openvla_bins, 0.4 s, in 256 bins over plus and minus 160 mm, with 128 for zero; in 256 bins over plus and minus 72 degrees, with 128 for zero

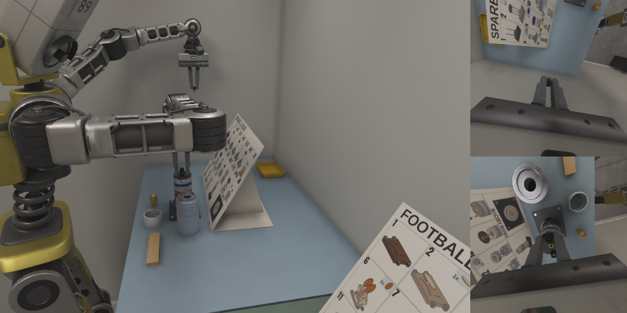R -166 44 952, 0 93 36, -99 5 -15, 22. L -159 -275 1186, -1 93 35, -98 6 -18, 10. Base. Camera 1397, 1 -93 -35

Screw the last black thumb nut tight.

128 128 128 127 198 155 0 128 128 128 128 128 128 0 128 128 128
